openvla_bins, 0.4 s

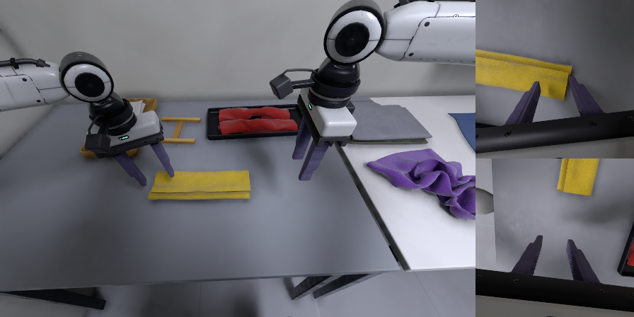R 144 14 437, 0 67 74, -4 -74 67, 50. L -207 44 494, 10 65 75, -94 30 -14, 60. Base. Head 0 48. Camera 466, 0 -67 -74

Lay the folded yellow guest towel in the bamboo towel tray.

152 123 124 128 128 128 99 125 126 135 132 159 158 119 128 128 128 128 128
